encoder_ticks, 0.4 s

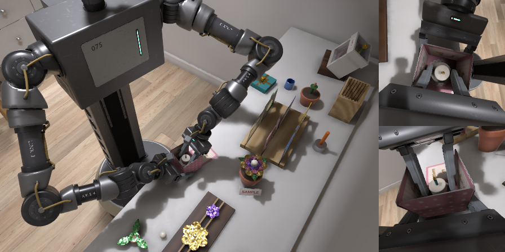R joints 44 30 -86 106 -23 -15 -133, 389 34 816, 9 82 -57, 99 -11 0, 91. L joints 73 29 -105 114 -45 -14 -112, 391 50 845, -6 -49 -87, -99 12 1, 44. Torso joints 780. Camera 823 -320 1806, -45 40 -80, 67 74 0
2543,2392,1065,3257,1782,1878,529,91,2879,2376,854,3347,1540,1894,772,44,780

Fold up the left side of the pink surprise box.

2543,2391,1065,3257,1782,1876,529,89,2915,2435,863,3392,1521,1926,776,44,780
